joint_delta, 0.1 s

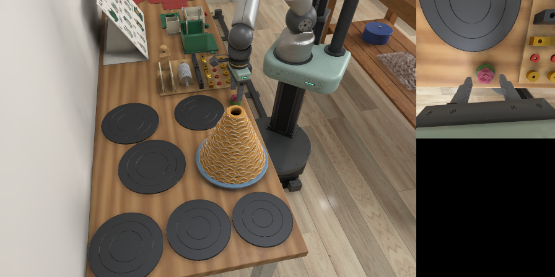R joints 55 21 46 130 -25 38 -127, 402 -93 869, 0 0 -100, -70 -71 0, 55. Torso joints 460. Camera 1236 255 1621, -58 -33 -75, -49 87 0

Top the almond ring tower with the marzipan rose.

R486514486503482487515500
